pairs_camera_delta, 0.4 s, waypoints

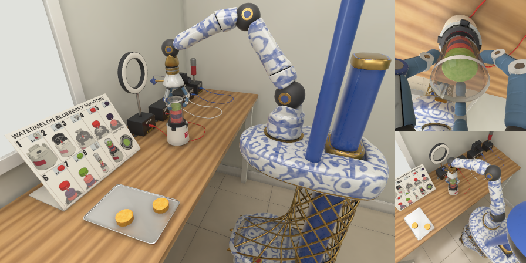R -102 -125 1066, 4 88 47, 54 -42 73, 63, tips 0 -40 146, 33 21 146, -34 20 146. Base. Camera 585, -3 -88 -47

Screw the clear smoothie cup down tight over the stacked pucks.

position x=-2 y=+2 z=+1 rotation rx=+1.7 ry=+37.8 rz=+20.7 grip=-15 thumb thumb_x=+0 thumb_y=+30 thumb_z=-11 index index_x=-41 index_y=-22 index_z=-22 middle middle_x=+42 middle_y=-22 middle_z=-22 | base forward=+0 left=+0 turn_left=+0.0
